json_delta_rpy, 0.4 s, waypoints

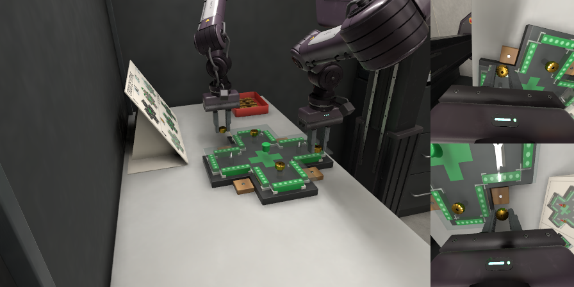R 386 -218 87, -1 -1 -100, 98 -20 -1, 26. L 207 34 88, -1 0 -100, 100 -9 -1, 26. Base. Camera 747 624 511, -32 -82 -46, -92 39 -6

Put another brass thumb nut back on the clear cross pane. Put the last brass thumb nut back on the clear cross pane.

{"right": {"position": {"x": 21.1, "y": 94.8, "z": 0.9}, "rotation": {"roll": 0.1, "pitch": -0.2, "yaw": 24.9}, "grip": 0.13}, "left": {"position": {"x": -6.5, "y": -75.5, "z": -0.3}, "rotation": {"roll": -0.2, "pitch": 0.0, "yaw": 29.2}, "grip": 0.13}, "base": {"forward": 0.0, "left": -0.1, "turn_left": 0.0}}
